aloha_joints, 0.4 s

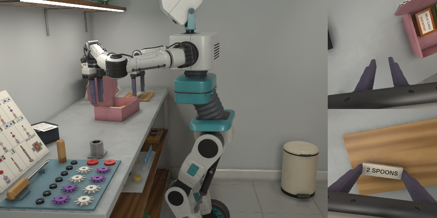R joints 81 56 -88 76 86 -84 27, 527 -400 42, 0 0 -100, -10 -99 0, 108. L joints 83 50 -73 98 87 -102 32, 476 264 144, 0 0 -100, -26 -96 0, 35. Torso joints 337. Base. Camera -322 1683 512, 30 -92 -25, -95 -30 -3
[1.450, 0.873, -1.276, 1.718, 1.523, -1.784, 0.561, 0.28, 1.420, 0.971, -1.531, 1.330, 1.505, -1.465, 0.463, 0.84, 0.337, 0.000, 0.000, 0.000]

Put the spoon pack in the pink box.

[1.449, 0.872, -1.276, 1.718, 1.522, -1.784, 0.561, 0.28, 1.510, 0.980, -1.542, 1.344, 1.541, -1.541, 0.466, 0.83, 0.337, 0.000, 0.000, 0.000]
